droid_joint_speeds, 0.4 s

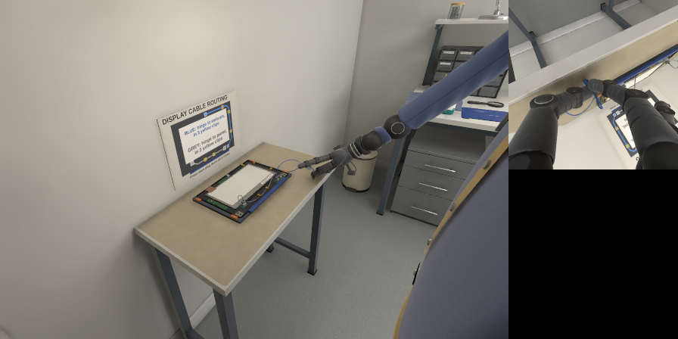R joints 73 82 -122 108 7 -1 23, 666 -505 854, 67 41 -62, -2 85 53, 48, tips 0 -11 172, 15 0 171, -15 118 163. Torso joints 838. Base. Camera 164 330 1468, 61 -59 -52, -72 -70 -5

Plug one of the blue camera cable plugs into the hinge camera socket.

[0.02, -0.01, 0.01, -0.06, -0.08, 0.16, -0.06, 0.78, 0.000, 0.000, 0.000, 0.000, 0.000, 0.000, 0.000, 0.000, 0.000, 0.000, 0.000, 0.000, 0.000]
